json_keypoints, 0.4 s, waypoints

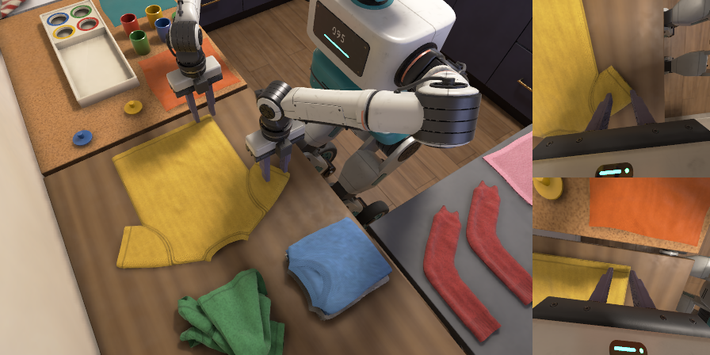R 479 -136 34, 0 0 -100, -100 0 0, 38. L 410 135 35, 0 0 -100, -100 0 0, 42. Base. Camera 674 539 808, -26 -44 -86, -86 52 -1
{"right": {"points": [479.8, -135.3, 154.0, 508.3, -135.4, 33.9, 450.3, -135.6, 34.1]}, "left": {"points": [409.7, 134.6, 154.8, 378.7, 135.0, 34.8, 440.5, 134.9, 34.8]}, "base": [0.0, 0.0, 0.000]}

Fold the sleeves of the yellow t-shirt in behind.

{"right": {"points": [479.6, -134.8, 153.5, 506.7, -134.7, 33.4, 451.7, -135.3, 33.6]}, "left": {"points": [409.4, 134.3, 153.9, 378.8, 134.8, 33.9, 440.5, 135.3, 34.0]}}
